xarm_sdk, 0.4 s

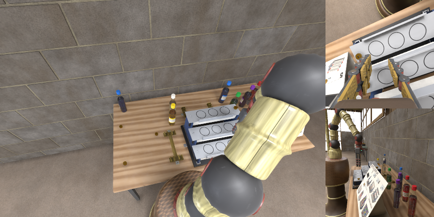R 200 -451 974, -1 -1 -100, 62 78 -1, 40. Base. Camera 39 149 1716, 55 -31 -77, -50 -87 0
arm.set_servo_cartesian([200.2, -451.2, 974.2, -179.5, 0.0, 141.6])
arm.set_gripper_position(259)
base.move(0.0, 0.0, 0.0)

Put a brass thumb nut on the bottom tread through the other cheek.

arm.set_servo_cartesian([237.9, -378.0, 968.5, -180.1, -0.4, 177.4])
arm.set_gripper_position(269)
base.move(0.0, 0.1, 0.0)
